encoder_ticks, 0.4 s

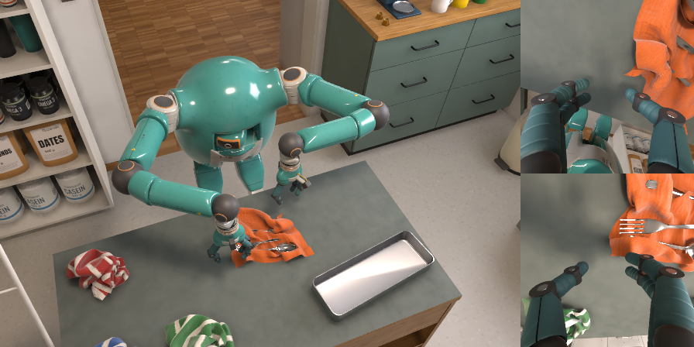R joints 117 56 -75 84 99 -93 -37, 576 -147 924, 0 1 -100, -1 100 1, 53, tips 0 -36 146, 12 34 147, -12 34 148. L joints 117 59 -70 117 -77 93 18, 421 88 926, -1 0 -100, 39 -92 -1, 50, tips 0 35 145, 12 -33 148, -12 -32 147. Torso joints 381. Base. Camera 1274 -280 2101, -62 20 -76, 32 95 -1
3379,2690,1191,2998,3176,990,1626,53,0,-36,146,12,34,147,-12,34,148,3380,2717,1247,3382,1167,3101,2258,50,0,35,145,12,-33,148,-12,-32,147,381,0,0,2048

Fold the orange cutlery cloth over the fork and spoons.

3372,2717,1199,3101,3186,995,1701,54,0,-36,146,12,34,146,-12,36,148,3397,2700,1220,3346,1168,3091,2426,52,0,35,145,12,-35,147,-12,-34,146,384,0,0,2048
